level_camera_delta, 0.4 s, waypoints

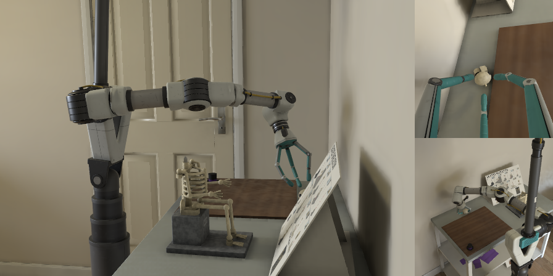R 321 420 1593, 24 84 -48, -75 47 46, 56, tips 0 -35 199, 30 18 199, -30 17 199. Camera 485, 0 16 99, 100 3 0

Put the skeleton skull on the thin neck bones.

R511539479499500500500t500500500i500500500m500500500
